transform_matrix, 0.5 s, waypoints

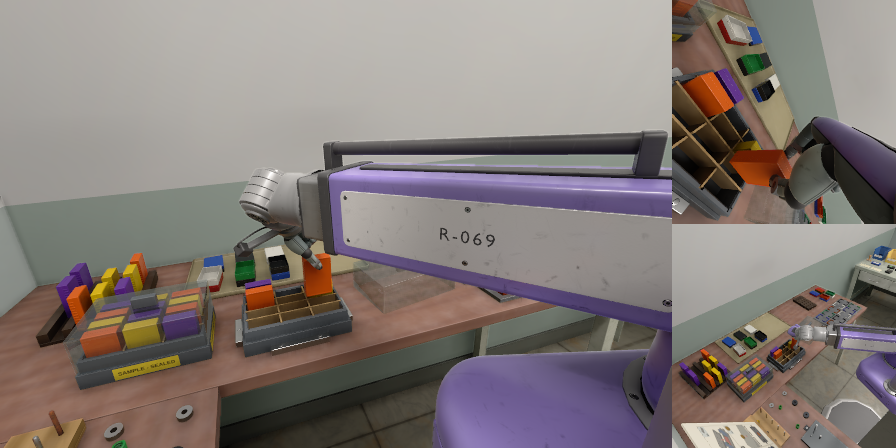R 494 354 156, 19 -46 -87, 96 29 5, 2, tips 15 30 122, 16 63 122, 7 33 70, -8 29 65, -17 31 56. Base. Camera -107 292 441, 95 2 -33, 0 -100 -5
matrix: -0.226 0.956 0.189 0.494 0.838 0.289 -0.462 0.354 -0.497 0.054 -0.866 0.156; gripper: 0.002; thumb: 0.015 0.030 0.122; index: 0.016 0.063 0.122; middle: 0.007 0.033 0.070; ring: -0.008 0.029 0.065; little: -0.017 0.031 0.056
base: 0.000 0.000 0.000

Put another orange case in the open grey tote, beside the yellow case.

matrix: -0.223 0.956 0.193 0.496 0.838 0.289 -0.463 0.345 -0.498 0.059 -0.865 0.144; gripper: 0.000; thumb: 0.016 0.044 0.118; index: 0.017 0.052 0.120; middle: 0.007 0.032 0.070; ring: -0.008 0.029 0.063; little: -0.016 0.030 0.058
